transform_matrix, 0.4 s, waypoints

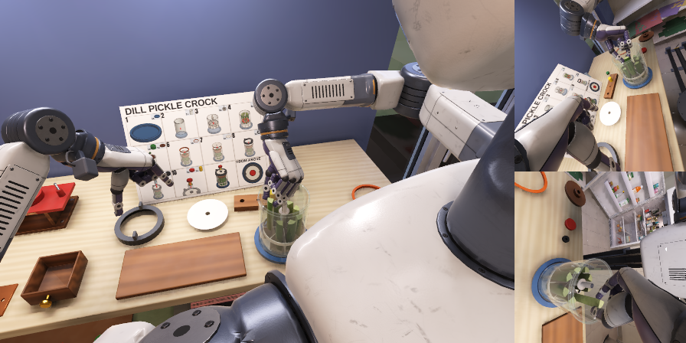R 413 4 170, -5 48 -88, -87 -46 -20, 5, tips 15 32 125, 16 61 126, 7 44 69, -10 41 61, -22 40 55. L 487 264 217, 1 0 -100, -38 92 0, 71, tips 16 12 123, 15 -105 124, 6 -44 74, -10 -40 66, -21 -39 60. Base. Camera 2 203 621, 72 -29 -63, -39 -92 -2
right matrix: 0.498 -0.866 -0.045 0.413 -0.751 -0.456 0.477 0.004 -0.434 -0.204 -0.878 0.170; gripper: 0.005; thumb: 0.015 0.032 0.125; index: 0.016 0.061 0.126; middle: 0.007 0.044 0.069; ring: -0.010 0.041 0.061; little: -0.022 0.040 0.055
left matrix: -0.923 -0.384 0.008 0.487 -0.384 0.923 -0.002 0.264 -0.007 -0.004 -1.000 0.217; gripper: 0.071; thumb: 0.016 0.012 0.123; index: 0.015 -0.105 0.124; middle: 0.006 -0.044 0.074; ring: -0.010 -0.040 0.066; little: -0.021 -0.039 0.060
base: 0.000 0.000 0.000

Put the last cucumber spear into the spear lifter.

right matrix: 0.473 -0.879 -0.061 0.414 -0.761 -0.442 0.474 0.006 -0.444 -0.178 -0.878 0.164; gripper: 0.000; thumb: 0.016 0.035 0.124; index: 0.016 0.057 0.125; ring: -0.010 0.041 0.062; little: -0.021 0.039 0.056
left matrix: -0.923 -0.384 0.007 0.488 -0.384 0.923 -0.002 0.264 -0.006 -0.004 -1.000 0.217; index: 0.016 -0.106 0.124; middle: 0.006 -0.043 0.074
